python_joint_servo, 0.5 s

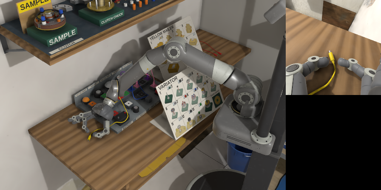R joints -5 63 14 76 54 53 -62, 721 383 880, 10 83 -55, 98 0 18, 21, tips 0 -23 157, 30 125 157, 0 21 160, -30 125 157. Torso joints 763. Base. Camera -122 1311 2116, 39 -68 -63, -87 -49 -1
arm.servo_j([-0.090, 1.094, 0.236, 1.331, 0.935, 0.930, -1.086])
arm.gripper.move(0.021)
arm.move_thumb(0.000, -0.023, 0.157)
arm.move_index(0.030, 0.125, 0.157)
arm.move_middle(0.000, 0.021, 0.160)
arm.move_ring(-0.030, 0.125, 0.157)
torso.move(0.763)
base.move(0.000, 0.000, 0.000)

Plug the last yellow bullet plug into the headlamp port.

arm.servo_j([-0.117, 1.135, 0.238, 1.285, 0.945, 0.908, -1.069])
arm.gripper.move(0.022)
arm.move_thumb(0.000, -0.024, 0.158)
